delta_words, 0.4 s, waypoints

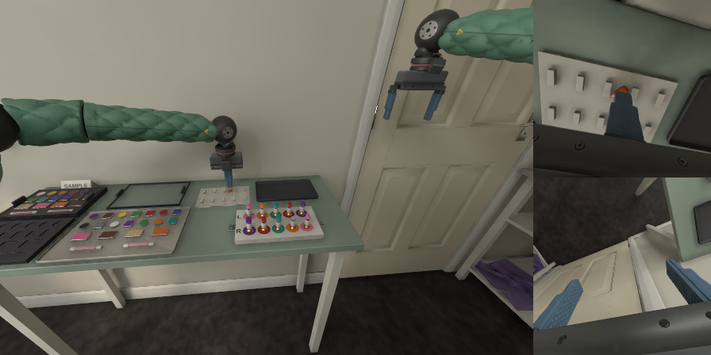R 430 136 621, 0 100 0, -100 0 7, 110. L -142 394 646, 0 100 0, 99 0 11, 0. Camera 433, 0 49 87, 100 0 0

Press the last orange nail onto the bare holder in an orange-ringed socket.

R down 1 away 1 L down 17 near 1 cw 1
